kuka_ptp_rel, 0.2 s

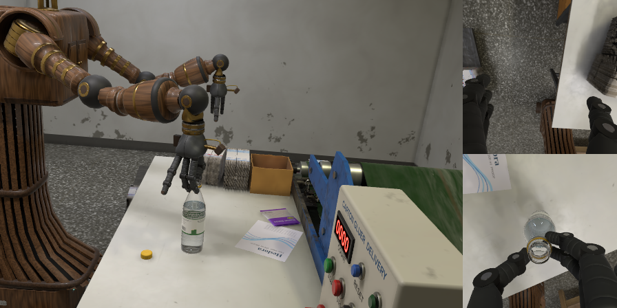R joints 63 33 35 15 -99 88, 659 -600 199, 4 -1 -100, -42 -91 0, 18, tips 0 -18 145, 23 16 147, 0 17 147, -23 102 129. L joints 53 0 62 0 -115 90, 699 237 198, 0 0 -100, 0 -100 0, 126, tips 0 76 145, 23 -74 147, 0 -74 147, -23 -74 147. Torso joints 750. Camera 728 -1691 662, 3 95 -32, 100 0 8

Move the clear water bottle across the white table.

R: PTP_REL {A1 -0.13, A2 0.03, A3 0.27, A4 0.08, A5 -0.13, A6 0.06}
R: GRIP(0.0)
R: SET_thumb({thumb_x 0.0, thumb_y 7.3, thumb_z -3.0})
R: SET_index({index_x 0.0, index_y -6.0, index_z -2.0})
R: SET_middle({middle_x 0.0, middle_y -6.4, middle_z -2.1})
R: SET_ring({ring_x 0.0, ring_y -4.6, ring_z 3.6})
L: PTP_REL {A1 -0.04, A2 0.02, A3 0.11, A4 0.02, A5 -0.05, A6 -0.01}
